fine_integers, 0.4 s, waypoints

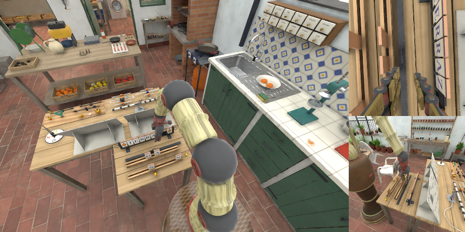R 609 13 172, 2 18 -98, 99 -12 0, 26. Base. Camera 48 156 1101, 57 -30 -77, -46 -89 0
60912,1280,17235,-22591,-20014,-2026,2626,0,0,0

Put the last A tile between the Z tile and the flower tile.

55496,4610,15589,-23512,-20817,45,2625,4,-8,0
